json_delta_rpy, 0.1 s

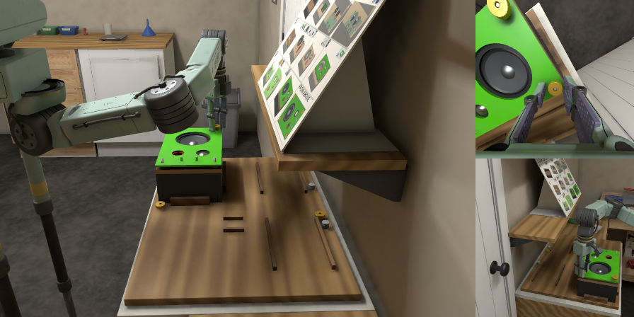R 638 237 154, 0 0 -100, 52 85 0, 31. Base. Camera 680 -913 590, 2 90 -44, 100 -2 0

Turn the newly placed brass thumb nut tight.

{"arm": {"rotation": {"roll": 0.1, "pitch": 0.0, "yaw": 12.8}}}
